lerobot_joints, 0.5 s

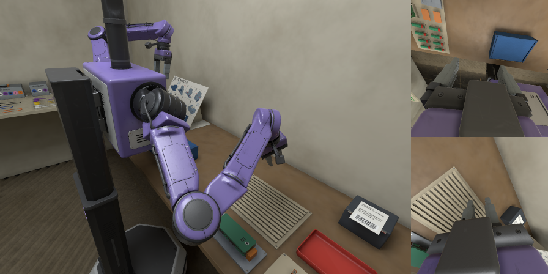R joints 147 127 40 135 -91 -97 -19, 421 -411 168, 54 2 -84, 78 -40 49, 26. L joints 170 62 40 124 -1 -126 93, 328 264 362, -14 0 -99, 0 -100 0, 91. Torso joints 756. Base. Camera -169 -711 563, 57 68 -46, 78 -63 5
{"right_j1.pos": 147.2, "right_j2.pos": 126.5, "right_j3.pos": 40.5, "right_j4.pos": 135.4, "right_j5.pos": -90.7, "right_j6.pos": -97.1, "right_j7.pos": -19.4, "right_grip.pos": 28, "left_j1.pos": 169.8, "left_j2.pos": 62.4, "left_j3.pos": 40.0, "left_j4.pos": 123.7, "left_j5.pos": -1.2, "left_j6.pos": -126.3, "left_j7.pos": 93.5, "left_grip.pos": 97, "t1.pos": 756.4, "forward.pos": 0.0, "left.pos": 0.0, "turn_left.pos": 0.0}

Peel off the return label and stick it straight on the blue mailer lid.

{"right_j1.pos": 146.8, "right_j2.pos": 132.3, "right_j3.pos": 46.6, "right_j4.pos": 128.5, "right_j5.pos": -89.4, "right_j6.pos": -95.0, "right_j7.pos": -37.9, "right_grip.pos": 28, "left_j1.pos": 169.6, "left_j2.pos": 62.3, "left_j3.pos": 40.1, "left_j4.pos": 123.7, "left_j5.pos": -1.3, "left_j6.pos": -126.1, "left_j7.pos": 93.4, "left_grip.pos": 97, "t1.pos": 756.7, "forward.pos": 0.0, "left.pos": 0.0, "turn_left.pos": 0.0}
